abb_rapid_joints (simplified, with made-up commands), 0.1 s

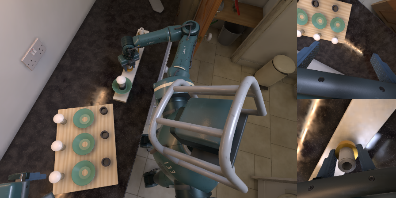R joints 80 119 -90 123 -92 79 71, 214 -514 56, 0 -2 -100, -92 -39 1, 43. L joints 152 5 -135 51 -24 110 -148, 447 102 476, 0 0 -100, 0 100 0, 110. Torso joints 422. Base. Camera 227 49 903, -11 -38 -92, -99 12 7
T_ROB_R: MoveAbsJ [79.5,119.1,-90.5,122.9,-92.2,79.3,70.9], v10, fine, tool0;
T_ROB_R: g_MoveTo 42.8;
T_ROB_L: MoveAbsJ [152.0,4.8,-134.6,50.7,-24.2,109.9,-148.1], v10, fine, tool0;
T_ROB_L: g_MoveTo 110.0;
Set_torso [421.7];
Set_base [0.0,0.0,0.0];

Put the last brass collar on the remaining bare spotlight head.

T_ROB_R: MoveAbsJ [79.3,119.0,-90.8,122.8,-92.4,78.8,71.0], v30, fine, tool0;
T_ROB_R: g_MoveTo 36.9;
T_ROB_L: MoveAbsJ [151.9,4.7,-134.6,50.6,-24.2,110.0,-148.1], v10, fine, tool0;
Set_base [-0.2,0.1,0.0];
